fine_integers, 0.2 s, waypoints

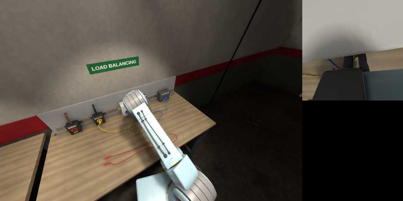R 728 171 59, 42 12 -90, 28 -96 1, 11. Base. Camera 21 165 746, 75 -17 -64, -22 -98 0
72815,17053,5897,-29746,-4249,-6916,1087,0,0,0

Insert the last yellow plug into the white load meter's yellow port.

73424,17263,5790,-29562,-4425,-7093,0,30,-41,3
